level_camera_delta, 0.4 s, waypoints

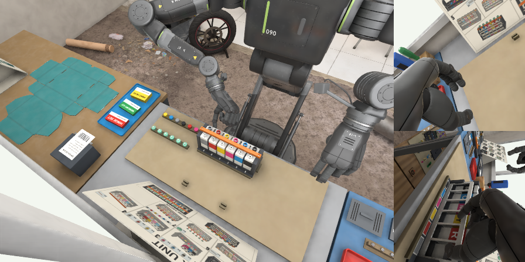R 43 687 469, -28 77 -58, 85 -9 -53, 31, tips 15 14 124, 15 77 126, 6 43 74, -10 40 64, -22 39 58. L 282 568 255, 0 100 0, 54 0 84, 40, tips 15 -19 124, 24 -74 125, 6 -74 125, -10 -41 66, -22 -39 59. Base. Camera 772, -7 83 56, 100 8 0

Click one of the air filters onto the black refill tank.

R482426501529520479498t500502500m500500500r500500502l500500500 L500500499499500500499t500500500i500500500m500500500r500500499l500500500 B500500501
